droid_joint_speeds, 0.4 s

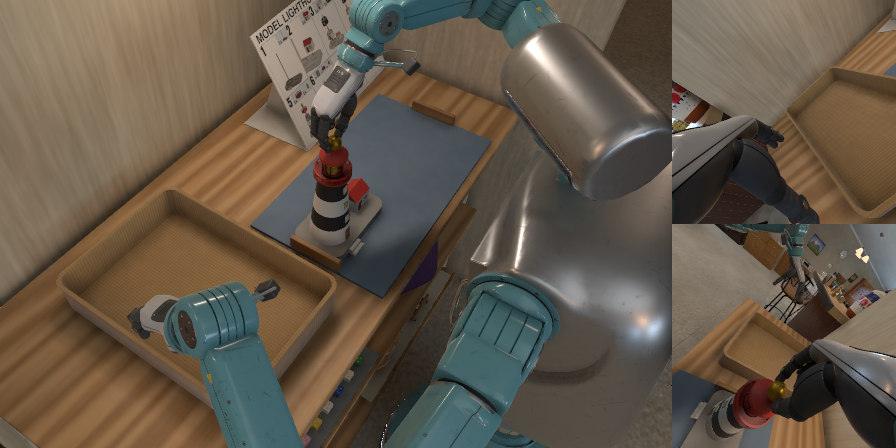R joints 121 31 -94 98 115 -58 -10, 481 -24 277, -2 -1 -100, 26 97 -1, 8, tips 8 31 124, 21 65 125, 6 44 70. L joints 11 82 24 121 78 -83 28, 443 422 247, 0 0 -100, -100 0 0, 96, tips 15 12 123, 21 -106 124, 4 -106 125. Torso joints 252. Base. Camera 85 647 975, 32 -56 -77, -84 -53 4

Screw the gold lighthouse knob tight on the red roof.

[0.00, 0.00, 0.00, 0.00, 0.00, 0.00, 0.00, 0.89, 0.004, -0.029, 0.005, -0.008, 0.030, 0.006, 0.000, 0.000, 0.000, 0.00, 0.00, 0.00, 0.00, 0.00, 0.00, 0.00, 0.00, 0.000, 0.000, 0.000, 0.000, 0.000, 0.000, 0.000, 0.000, 0.000, 0.000, 0.000, 0.000, 0.000]
